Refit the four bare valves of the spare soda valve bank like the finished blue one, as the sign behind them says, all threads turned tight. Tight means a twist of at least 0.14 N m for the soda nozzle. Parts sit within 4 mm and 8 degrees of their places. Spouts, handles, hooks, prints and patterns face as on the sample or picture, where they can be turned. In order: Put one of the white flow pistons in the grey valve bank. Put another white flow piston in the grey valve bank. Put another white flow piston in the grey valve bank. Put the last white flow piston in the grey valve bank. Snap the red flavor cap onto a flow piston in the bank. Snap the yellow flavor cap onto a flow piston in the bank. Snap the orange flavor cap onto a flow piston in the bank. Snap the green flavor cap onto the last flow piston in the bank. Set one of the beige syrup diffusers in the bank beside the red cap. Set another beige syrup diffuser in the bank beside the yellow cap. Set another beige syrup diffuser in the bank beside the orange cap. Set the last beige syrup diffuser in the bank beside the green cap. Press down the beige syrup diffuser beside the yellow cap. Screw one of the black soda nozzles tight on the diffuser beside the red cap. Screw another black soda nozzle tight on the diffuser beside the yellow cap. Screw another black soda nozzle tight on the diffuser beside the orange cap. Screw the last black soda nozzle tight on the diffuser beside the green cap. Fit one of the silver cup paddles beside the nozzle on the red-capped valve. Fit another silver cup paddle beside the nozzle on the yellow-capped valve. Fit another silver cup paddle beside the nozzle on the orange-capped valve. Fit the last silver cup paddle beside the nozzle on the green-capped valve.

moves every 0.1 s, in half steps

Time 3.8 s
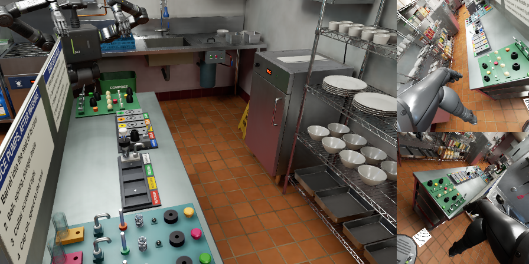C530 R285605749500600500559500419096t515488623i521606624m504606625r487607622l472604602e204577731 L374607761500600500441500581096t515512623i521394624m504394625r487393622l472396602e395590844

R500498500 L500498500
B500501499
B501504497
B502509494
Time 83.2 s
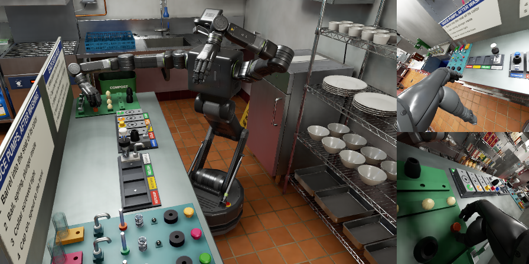C530 R350687654500600500586500449035t515522624i524572625m506572625r490540566l478539559e395635696 L507607558500600500551500586096t515512623i521394624m504394625r487393622l472396602e592590571

hold
R502512501
R501526498
R501530498
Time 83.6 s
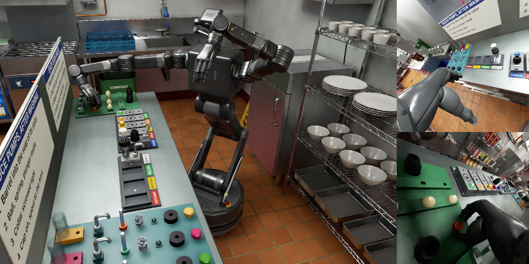C530 R350690654500600500586500449035t515522624i524572625m506572625r490540566l478539559e395636695 L507607558500600500551500586096t515512623i521394624m504394625r487393622l472396602e592590571

R503522499
R504510500
hold
hold
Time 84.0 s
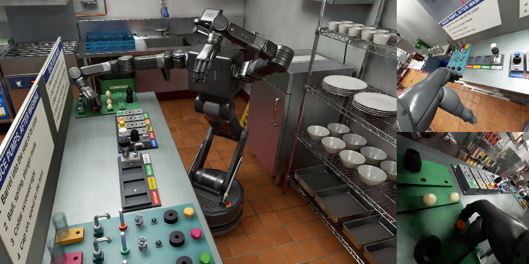C530 R350693654500600500586500449035t515522624i524572625m506572625r490540566l478539559e395637695 L507607558500600500551500586096t515512623i521394624m504394625r487393622l472396602e592590571

Rt500503500i500497500m500497500
R502498501t500509500i500491500m500492500
Rt500512500i500488500m500488500
Rt500503500i500498500m500499500
Rt501507498i499497499m500498499r500501498l500500499
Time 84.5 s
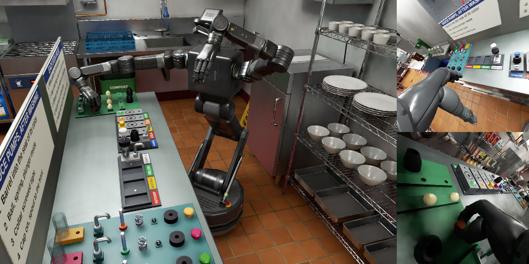C530 R350693654500600500586500449021t515529625i524564626m506564626r490540566l478539559e395637695 L507607558500600500551500586096t515512623i521394624m504394625r487393622l472396602e592590571

Rt501514495i498494497m500496497r500500497l501500497
R502494501t502516495i499492497m500493497r500500497
R504482500i499490497m500492497r500500497l501501497
R507466499r500500497
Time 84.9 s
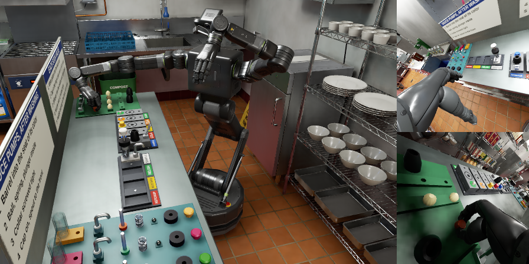C530 R350692654500600500586500449018t515531624i524565625m506564625r490540562l479539556e395637695 L507607558500600500551500586096t515512623i521394624m504394625r487393622l472396602e592590571

R518452490500498500500t501515496r500500497l500500498e498476523
R532444477r500500497l500500498
R554448459
R570454444t501516495i498492498m499494498r500501497l500501498
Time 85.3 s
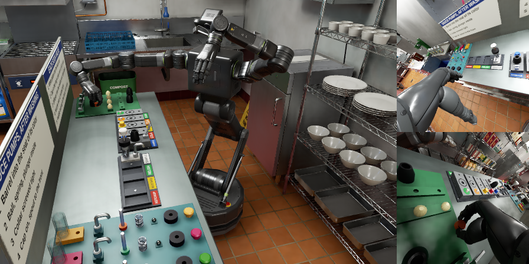C530 R356682649500600500586500450018t515531624i524564625m506563624r490540559l479540554e394633702 L507607558500600500551500586096t515512623i521394624m504394625r487393622l472396602e592590571

R582464436
R586472432
R589480431r499501499l500501499e500494504
R590486429e499494493
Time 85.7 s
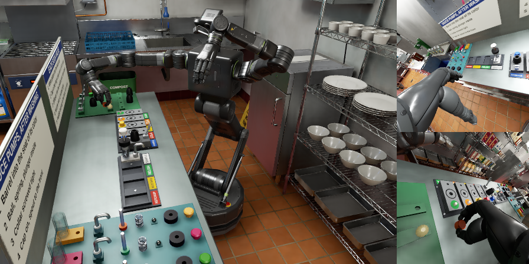C530 R373676635500600500586500450018t515531624i523564625m505564625r490541557l478541552e395632705 L507607558500600500551500586096t515512623i521394624m504394625r487393622l472396602e592590571

R590492429e500500487
R589498431t501515495i499491497r500502499e497502477
R582502436
R572508443
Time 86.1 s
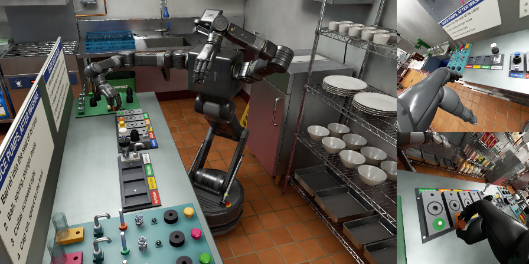C530 R389676622500600500586500450018t515531624i524564625m505564625r490543556l478542551e394632701 L507607558501600500551500586096t515512623i521394624m504394625r487393622l472396602e592591571

R551516460
R530524478
R512518492
R504506500500500500500
